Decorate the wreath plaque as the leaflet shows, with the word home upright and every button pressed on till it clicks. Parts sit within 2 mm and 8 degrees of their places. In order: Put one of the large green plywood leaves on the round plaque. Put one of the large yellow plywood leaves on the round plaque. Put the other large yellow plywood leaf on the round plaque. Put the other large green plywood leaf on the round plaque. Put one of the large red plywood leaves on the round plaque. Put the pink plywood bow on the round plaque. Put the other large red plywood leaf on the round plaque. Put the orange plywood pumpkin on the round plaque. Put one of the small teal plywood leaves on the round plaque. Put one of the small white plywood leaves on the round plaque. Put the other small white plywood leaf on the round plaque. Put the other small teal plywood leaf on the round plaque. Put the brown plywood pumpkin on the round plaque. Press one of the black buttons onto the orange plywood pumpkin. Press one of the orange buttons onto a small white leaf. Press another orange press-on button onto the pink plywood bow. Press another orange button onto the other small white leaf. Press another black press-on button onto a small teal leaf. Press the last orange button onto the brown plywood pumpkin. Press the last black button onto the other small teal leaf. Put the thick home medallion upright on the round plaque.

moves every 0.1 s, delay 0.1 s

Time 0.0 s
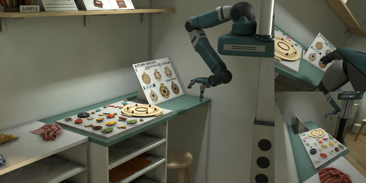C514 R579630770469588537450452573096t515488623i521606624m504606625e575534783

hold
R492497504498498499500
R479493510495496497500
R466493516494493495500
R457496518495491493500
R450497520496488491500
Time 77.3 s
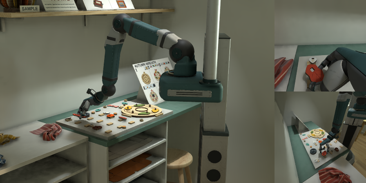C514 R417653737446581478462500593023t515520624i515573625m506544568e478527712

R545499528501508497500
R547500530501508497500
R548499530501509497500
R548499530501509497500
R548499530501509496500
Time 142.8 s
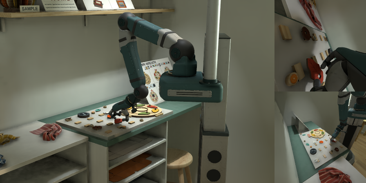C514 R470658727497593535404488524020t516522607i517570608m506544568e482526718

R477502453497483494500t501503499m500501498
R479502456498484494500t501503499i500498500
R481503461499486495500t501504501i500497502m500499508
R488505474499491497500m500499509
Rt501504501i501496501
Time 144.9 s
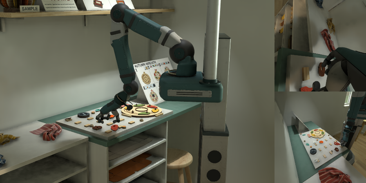C514 R459653702497595531400500493028t516517607i516577607m506544574e476515695

R500493500
hold
hold
R503504507501500497500
R507510514502500494500
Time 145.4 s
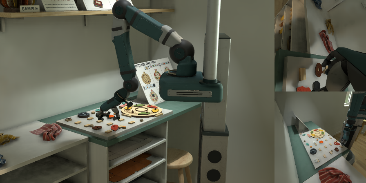C514 R459650702498595531400500492028t516517607i516577607m506544574e479511695

R512520526503500490500
R516526534503500487500
R514526529502500489500
R509520518501500493500
R504513508
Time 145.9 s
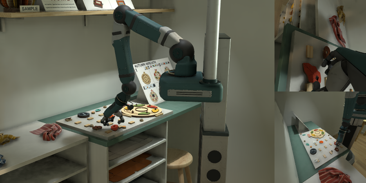C514 R465661715514593535402517492028t516517607i516577607m506544574e479517705

R501507503
R500503501
hold
hold
Rt501505500i500495500
hold
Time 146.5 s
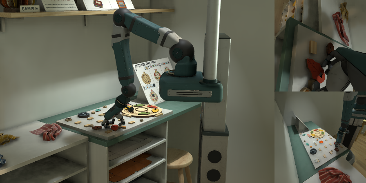C514 R466664716515592535402519493028t516517607i516577607m506544574e478521707

Ri501495500
Rt500502500i500495501
hold
Rt500498500i500499500
Rt500501499i500498498m500500498
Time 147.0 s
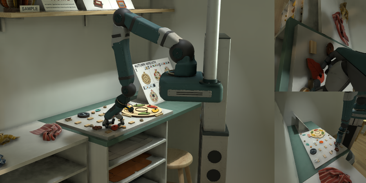C514 R466664716515592535402519493021t516521607i517570609m506544574e478521707

Rm500500497
Rt501504499i501496499m500500497
R500498500t500503499m500500497
R500496500t500501500i500497500m500500497
R500492500i500497499m500500497
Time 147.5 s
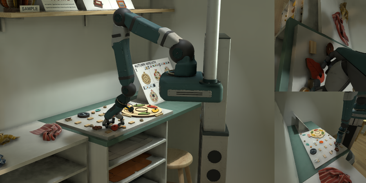C514 R466663716515592535402519493020t517522606i517570608m506544570e478520707

R500489500
R500487500
R501488500
hold
R500498500
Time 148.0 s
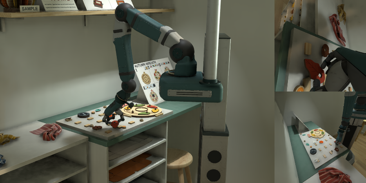C514 R466658716515592536402519493020t517522607i517570608m506544568e481515706

hold
hold
R504499504499504501500
R509500509498509502500
R517501517497516505500
R524501523496522507500
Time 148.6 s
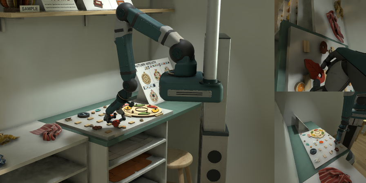C514 R468658718516593533402518498020t517522607i517570608m506544568e482514708

R529501528495527508500
R531502529495528508500
R531502530496529509500
R530502529496528509500t500502499i501496499
R526504524497523508500m500500499
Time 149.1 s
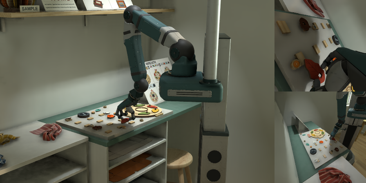C514 R482659732513598516412504547020t517522607i517570608m506544568e491518723

R520507517498516505500m500500498
R511508510500509503500t499503498m500501498
R505507504t499502499
R502505502t499501499i500497499m500500501
R501504501
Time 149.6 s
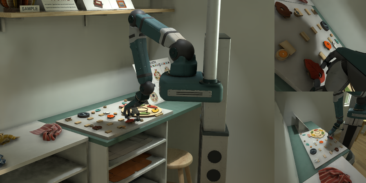C514 R489662738508599511423500564021t517522607i517570608m506545566e496523732

R500502500
Rm500500501
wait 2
Ri500498499
Rt501500500i500499500
Rt500498500i500502500
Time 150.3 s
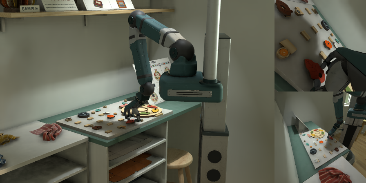C514 R489663738508599511423500563021t516522607i517570608m506544568e496524732

Rt498495500i499505500
Rt499495500i499507500m500500501
Rt500498500i500504499m500499503
Rm500499505
hold
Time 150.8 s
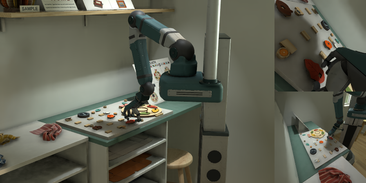C514 R489663738508599511423500563028t516517607i516576608m506544568e496524732

Rm500500503
hold
hold
R500494500
R500488500
R500485500
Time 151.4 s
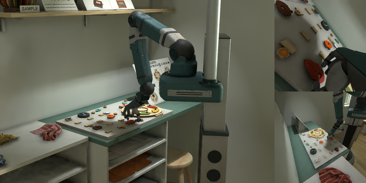C514 R489662738508599511423500563027t516517607i516576607m506543574e497523732

R500486500
R500491500
hold
hold
hold
